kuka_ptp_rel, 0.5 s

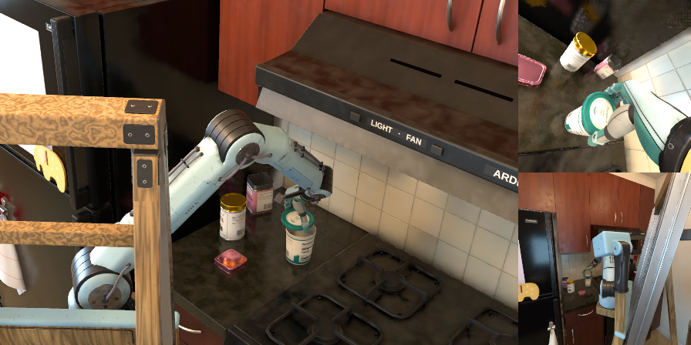R joints 74 39 22 96 43 38 -117, 641 -535 1066, 13 -14 -98, 92 39 6, 91, tips 14 -6 125, 21 101 125, 4 101 125, -12 96 122, -28 96 106. Torso joints 724. Camera -928 -332 2127, 86 -5 -50, -2 -100 5

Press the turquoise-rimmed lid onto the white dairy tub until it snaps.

PTP_REL {A1 -0.08, A2 0.51, A3 0.07, A4 -0.48, A5 0.29, A6 -0.32, A7 -0.51}
GRIP(76.6)
